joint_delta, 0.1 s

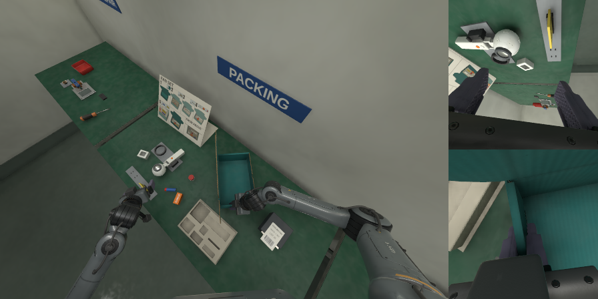R joints 29 39 -75 103 -47 -30 34, 294 -52 59, 0 43 -91, 100 0 0, 14. L joints -33 38 -3 128 6 -59 46, 389 373 194, 63 23 -74, -34 94 0, 94. Torso joints 666. Base. Camera 222 -4 898, 44 -3 -90, -6 -100 0

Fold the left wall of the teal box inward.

R505504505515484496516496 L501500500500500500500500 B500500500
